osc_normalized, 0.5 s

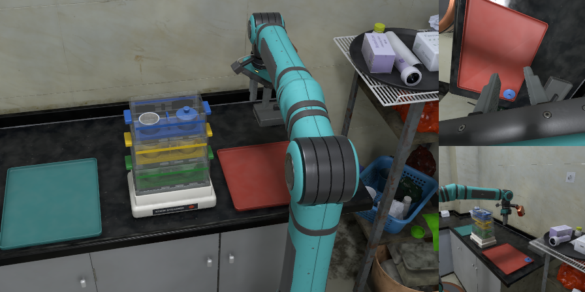R 615 169 999, 0 0 -100, 58 81 0, 36. Base. Camera -653 77 1893, 75 12 -65, 18 -98 2

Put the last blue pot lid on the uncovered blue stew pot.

[0.400, -0.502, -0.415, -0.001, 0.008, 0.373, 0.34, 0.000, 0.000, 0.000]
